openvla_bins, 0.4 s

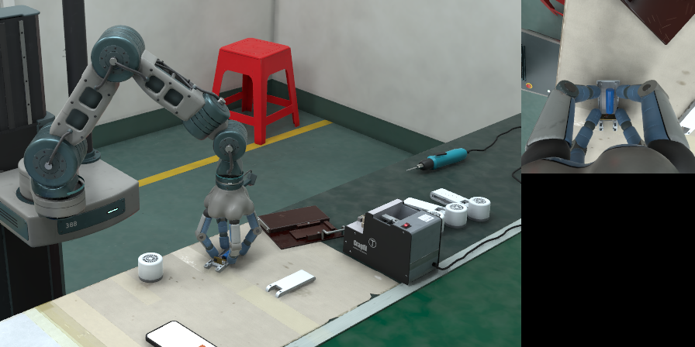R -72 168 1880, -3 91 42, 28 41 -87, 43, tips 0 -31 157, 32 0 158, 0 31 158, -31 0 158. Camera 964, 3 -91 -42

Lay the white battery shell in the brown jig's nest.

131 107 119 129 129 128 45 128 128 128 128 128 128 128 128 128 128 128 128
